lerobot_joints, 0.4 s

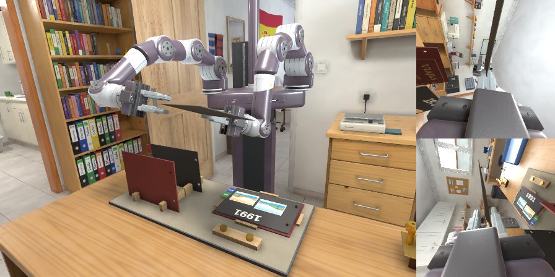R joints 31 63 12 50 -105 -97 124, 582 -252 322, 27 95 -14, 27 -22 -94, 26. L joints -30 50 45 73 -19 -99 90, 509 -146 276, 61 -71 35, -28 22 93, 1. Torso joints 778. Base. Camera 1210 -30 415, -94 -16 -29, -15 99 -6
{"right_j1.pos": 31.2, "right_j2.pos": 63.2, "right_j3.pos": 12.5, "right_j4.pos": 50.1, "right_j5.pos": -105.4, "right_j6.pos": -97.4, "right_j7.pos": 123.6, "right_grip.pos": 28, "left_j1.pos": -29.8, "left_j2.pos": 50.5, "left_j3.pos": 44.7, "left_j4.pos": 73.1, "left_j5.pos": -18.7, "left_j6.pos": -99.1, "left_j7.pos": 89.8, "left_grip.pos": 1, "t1.pos": 778.0, "forward.pos": 0.0, "left.pos": 0.0, "turn_left.pos": 0.0}

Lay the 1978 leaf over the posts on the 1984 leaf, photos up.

{"right_j1.pos": 38.7, "right_j2.pos": 59.2, "right_j3.pos": 15.6, "right_j4.pos": 51.1, "right_j5.pos": -117.0, "right_j6.pos": -99.6, "right_j7.pos": 103.2, "right_grip.pos": 28, "left_j1.pos": -31.7, "left_j2.pos": 53.0, "left_j3.pos": 47.0, "left_j4.pos": 74.3, "left_j5.pos": -10.6, "left_j6.pos": -99.6, "left_j7.pos": 90.6, "left_grip.pos": 0, "t1.pos": 778.1, "forward.pos": -0.1, "left.pos": 0.0, "turn_left.pos": 0.0}
